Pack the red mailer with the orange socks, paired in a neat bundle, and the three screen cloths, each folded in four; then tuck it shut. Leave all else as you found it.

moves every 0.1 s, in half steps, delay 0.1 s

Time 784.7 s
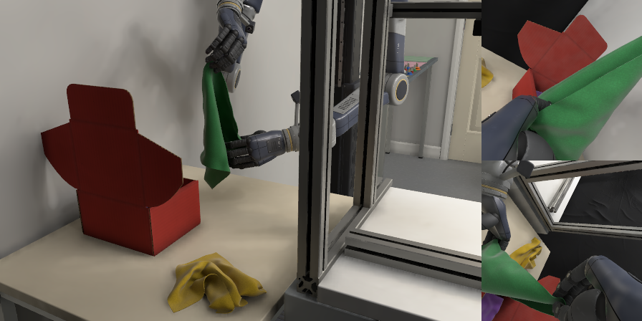C520 R484544538439570463563514424000t515544623i521557625m504556625r488552622l472554609e486564617 L492595544415520549550500586053t515487624i521419625m504419625r488419621l472417609e604572593

L519502494501500502500t500495500i500503500m500501500r500504500l500505500
L518502495t500499500i500501500r500501500l500501500
L519504494501500502500t500496500i500503500m500502500r500504500l500504500
L518502495t500501500i500499500m500501500r500498500l500497500
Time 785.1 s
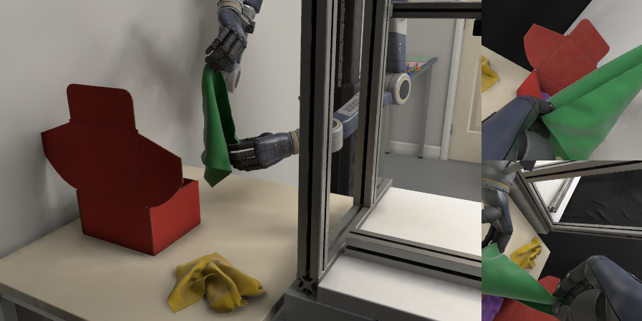C520 R484544538439570463563514424000t515544623i521557625m504556625r488551622l473553609e486564617 L496596542415518549550500587049t515485624i521421625m504420625r488422621l472421609e606572593

L512500498i500499500
Li500499500
hold
hold
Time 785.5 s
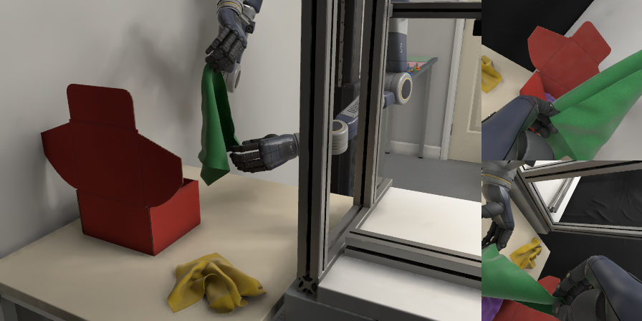C520 R484544538439570463563514424000t515544623i521557625m504556625r488551622l473553609e486564617 L498596541415518549550500587049t515485624i521421625m504421625r488421621l472418609e607571594

hold
hold
hold
hold
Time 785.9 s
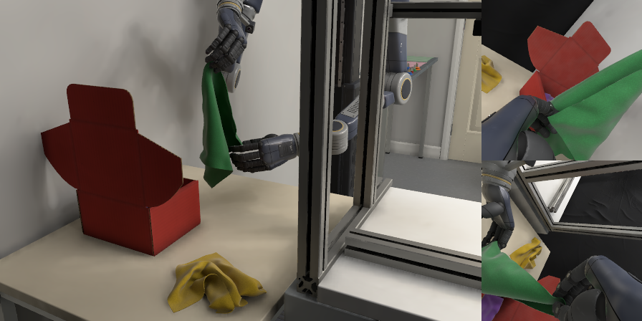C520 R484544538439570463563514424000t515544623i521557625m504556625r488551622l473553609e486564617 L498596541415518549550500586049t515485624i521421625m504421625r488421621l472418609e606572594

hold
L501500502
hold
hold
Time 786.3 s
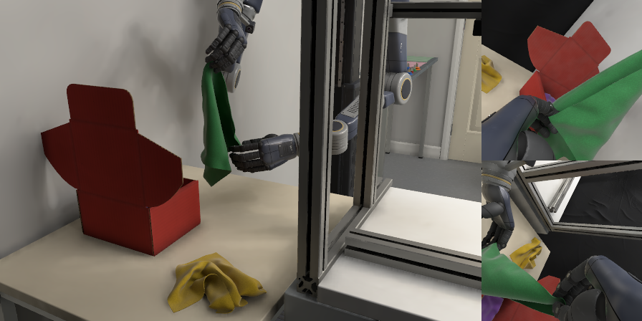C520 R484544538439570463563514424000t515544623i521557625m504556625r488551622l473553609e486564617 L498596541415518549550500586049t515485624i521421625m504421625r488421621l472418609e606572594

hold
hold
hold
hold
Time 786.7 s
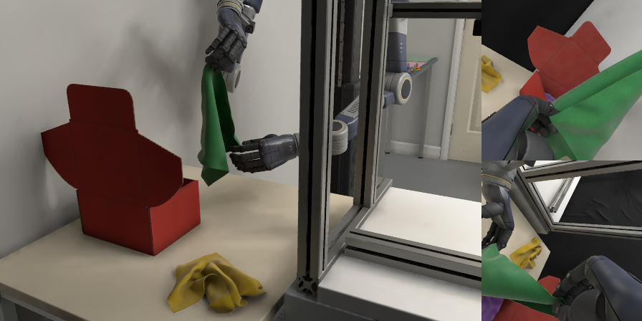C520 R484544538439570463563514424000t515544623i521557625m504556625r488551622l473553609e486564617 L498596541415518549550500586049t515485624i521421625m504421625r488421621l472418609e606572594

hold
hold
hold
hold
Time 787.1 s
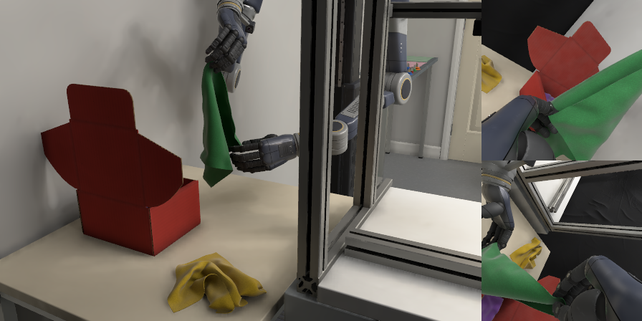C520 R484544538439570463563514424000t515544623i521557625m504556625r488551622l473553609e486564617 L498596541415518549550500586049t515485624i521421625m504421625r488421621l472418609e606572594

hold
L502494499t500498500i500503500m500503500r500502500l500503500
L503490494t500496500i500502500m500501500r500505500l500505500
L503488489i500503500m500503500r500503500l500503500
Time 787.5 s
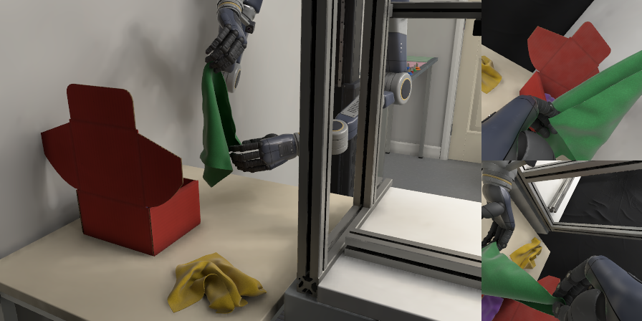C520 R484544538439570463563514424000t515544623i521557625m504556625r488551622l473553609e486564617 L498595541415518549550500586047t515485624i521422625m504422625r488422621l472420609e606572594

L503488489i500501500m500501500r500505500l500505500
L502490492t500494499i500504500m500503500r500504500
L502492495t500496500i500505500m500505500r500505500l500505500
L500496496t500496500m500505500r500504500l500504500
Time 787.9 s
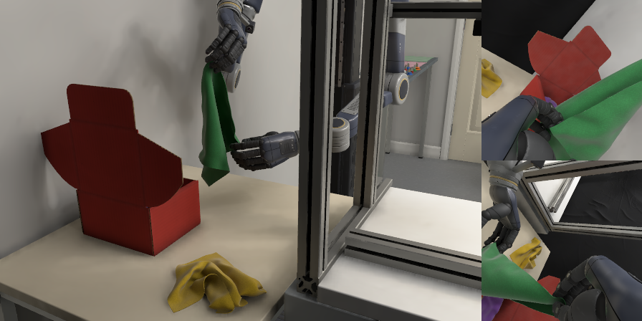C520 R484544538439570463563514424000t515544623i521557625m504556625r488551622l473553609e486564617 L498594538415518549550500586039t515479624i521425625m504425625r488427621l472426609e605572594

L498498497t500497500i500504500m500505500r500505500l500505500
L496498497t500497500i500504500m500505500r500505500l500504500
L498498497t500497500i500504500m500505500r500505500l500505500
L498500497t500497500i500504500m500505500r500504500l501504500
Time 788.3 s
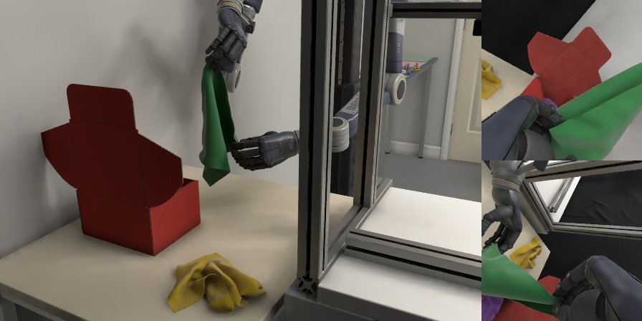C520 R484544538439570463563514424000t515544623i521557625m504556625r488551622l473553609e486564617 L498593537415518549550500586029t516476624i521431625m504431625r488433621l472431609e603572594

L498500497t499493500i500504500m500505500r500505500l501506500
L498498497t499496500i500504500m500505500
L498498497t500493500i500504500m500505500r500505500l500505500
L498500497t500496500i500504500m500505500r500504500
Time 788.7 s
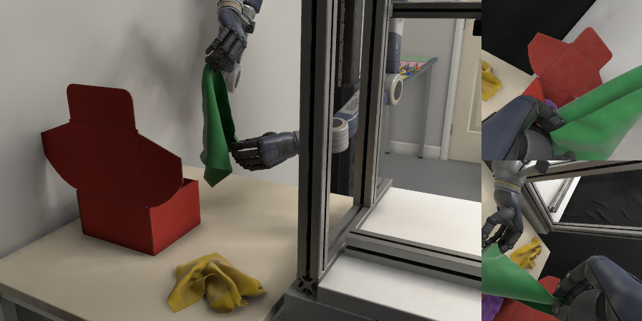C520 R484544538439570463563514424000t515544623i521557625m504556625r488551622l473553609e486564617 L497593536415518549550500586018t515470624i521436625m504438625r488439621l473437609e600572594

L498500497t500496500i500505500m500505500r500505500l500505500
L498498497t500496500i500505500m500505500r500505500l500505500
L498498497t500496500i500505500m500505500r500505500l500505500
Lt500496500i500505500m500506500r500505500l500505500
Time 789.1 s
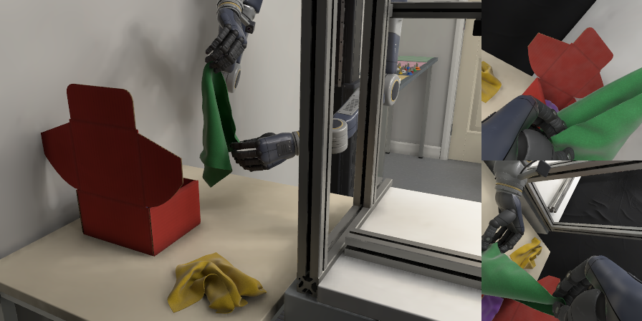C520 R484544538439570463563514424000t515544623i521557625m504556625r488551622l473553609e486564617 L496593534415518549550500586007t515465624i521442625m504444626r488445622l472443609e598572594

Lt500496500i500505500m500506500r500505500l500505500
Lt500496500i500505500m500506500r500505500l500506500
Lt500496500i500505500m500505500r500504500
Lt500495500i500506499r500503500
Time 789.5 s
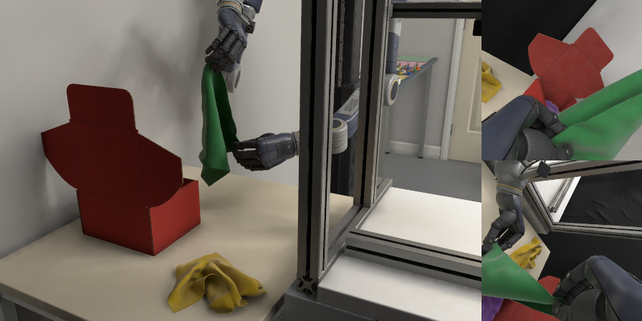C520 R484544538439570463563514424000t515544623i521557625m504556625r488551622l473553609e486564617 L496593534415518549550500587000t515461625i521447626m504450626r488451622l472450610e598572594

Lt500493499i500507498
Lt500494499i499504499
Lt500491497i499506498m501504498
Lt501487495i499508497m501505497
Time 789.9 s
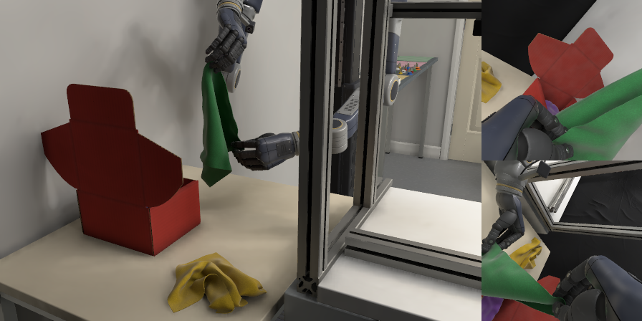C520 R484544538439570463563514424000t515544623i521557625m504556625r488551622l473553609e486564617 L496593534415518549550500586000t515461626i521448626m503451627r488453622l472451609e598572594

Li499508497
Lt501487496
hold
hold
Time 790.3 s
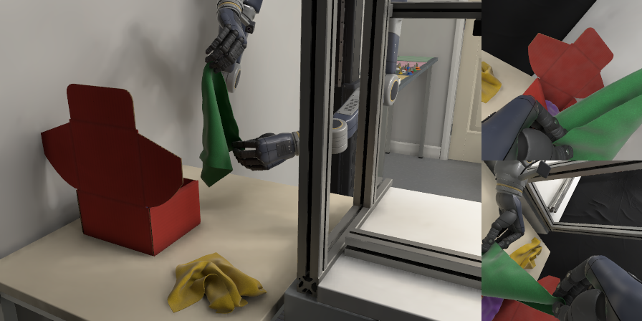C520 R484544538439570463563514424000t515544623i521557625m504556625r488551622l473553609e486564617 L496593534415518549550500586000t514462625i521450626m504452626r488453622l472451609e598572594

hold
hold
hold
hold
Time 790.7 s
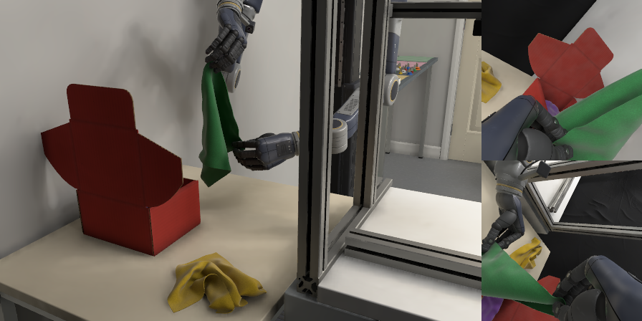C520 R484544538439570463563514424000t515544623i521557625m504556625r488551622l473553609e486564617 L496593534415518549550500586000t514462626i521450626m504452626r488453622l472451609e598572594

hold
hold
hold
hold
hold
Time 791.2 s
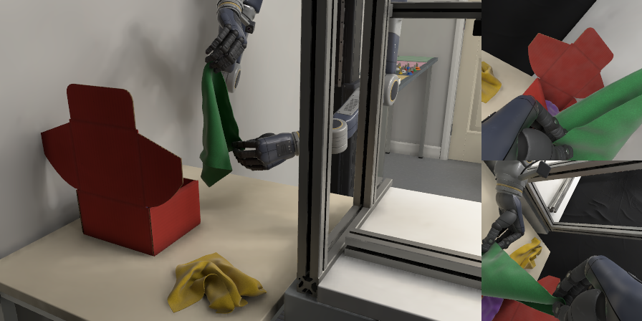C520 R484544538439570463563514424000t515544623i521557625m504556625r488551622l473553609e486564617 L496593534415518549550500586000t514462626i521450626m504452626r488453622l472451609e598572594

hold
hold
hold
hold
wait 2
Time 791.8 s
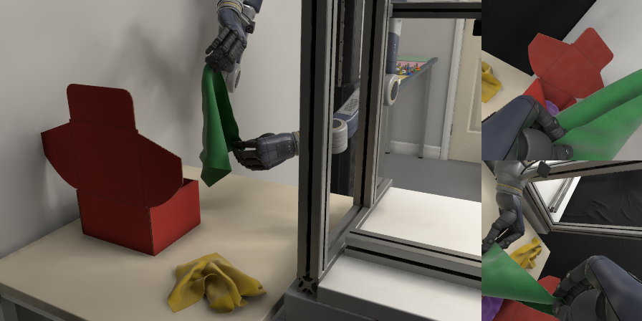C520 R484544538439570463563514424000t515544623i521557625m504556625r488551622l473553609e486564617 L496593534415518549550500586000t514462626i521450626m504452626r488453622l472451609e598572594

hold
R499500503499504498500 L505494497499498498500
R497498502500508496500 L510490494498494497500
R497498502499510494500 L512488493497492495500
R497496502499512494500 L512488493496492493500
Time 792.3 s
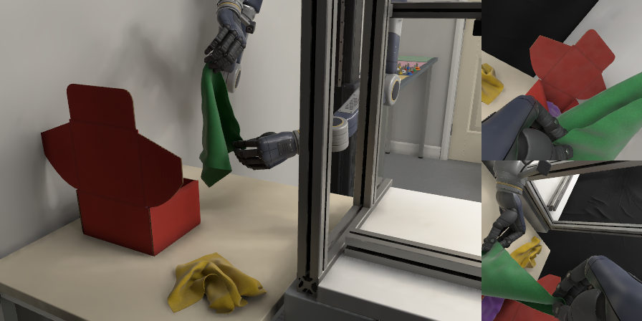C520 R484544538439571464561513422000t515544623i521557625m504556625r488551622l473553609e486564617 L497592533414519548548500588000t514462626i521450626m504452626r488453622l472451609e599572594

R494496501499512494500 L514486492496492493500
R492496502499512494500 L516484491496492493500
R492498502499514494500 L516484491498492492500
R492498502498516492500 L516482488497490490500
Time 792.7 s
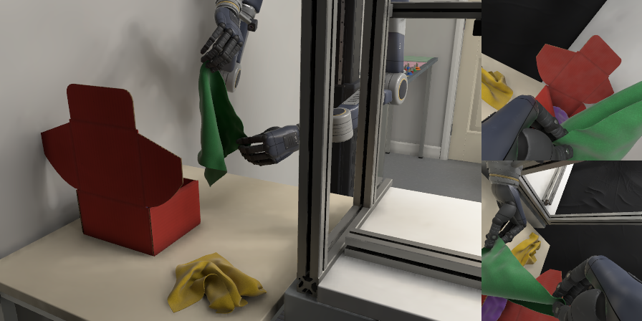C520 R482544538440574469555510417000t515544623i521557625m504556625r488551622l473553609e486563616 L500590531413525542543499590000t514462626i521450626m504452626r488453622l472451609e605572594

R491500500500516491500 L518482487495490491500
R493500499500516491500 L516482488495490491500e524498493
R492500502500516491500 L516482488495490491500
R492502502500516491500 L516478488494490490500
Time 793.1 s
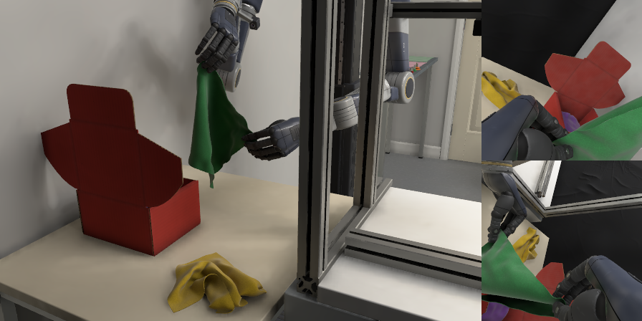C520 R480544538442578476545506411000t515544623i521557625m504556625r488551622l473553609e487563615 L504587528412533534536499593000t514462625i521450626m504452626r488453622l472451609e610571594

R491504500500518491500 L517478486491494484500
R491504500500518491500 L515476487488502479500
R491506500500518491500 L514478485489506476500
R493510499499520489500 L514478485488506475500
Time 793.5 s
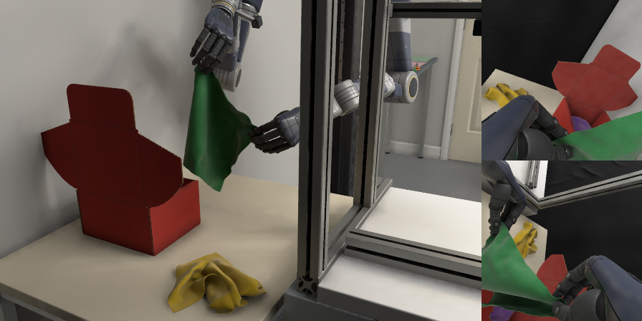C520 R478545538445582483533503406000t515544623i521557625m504556625r488551622l473553609e487562614 L507582524415545529533501594000t514462625i521450626m504452626r488453622l472451609e610571593

R493510499497520490500 L514478485487506473500
R494512501498518492500 L514478488487508473500
R494514501500518491500 L514478488486508476500
R496514500499520489500 L511480487486506476500
